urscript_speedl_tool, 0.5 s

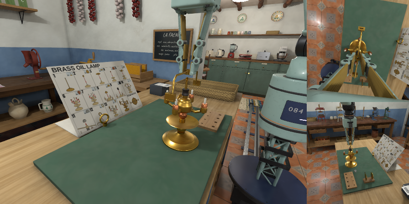R 116 61 492, 0 100 0, -83 0 55, 21. Camera 355, 1 35 94, 100 -3 0

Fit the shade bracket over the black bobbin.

speedl(in_tool([0.000, 0.000, 0.029, 0.00, 0.00, -0.02]), a=5)
rq_move(236)
